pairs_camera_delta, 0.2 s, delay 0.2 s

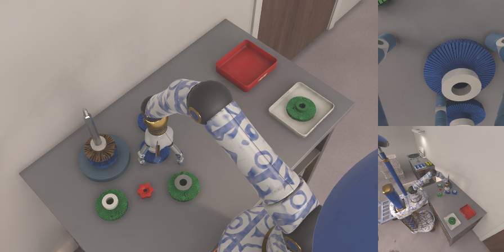R -88 87 1397, 4 54 84, -86 -42 31, 123, tips 0 -69 146, 60 34 146, -60 35 146. Base. Camera 1232, -3 -54 -84

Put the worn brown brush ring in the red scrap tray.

position x=-2 y=-16 z=-26 grip=+5 thumb thumb_x=+0 thumb_y=-2 thumb_z=+0 index index_x=+2 index_y=+1 index_z=+0 middle middle_x=-2 middle_y=+1 middle_z=+0 | base forward=+0 left=+0 turn_left=+0.0
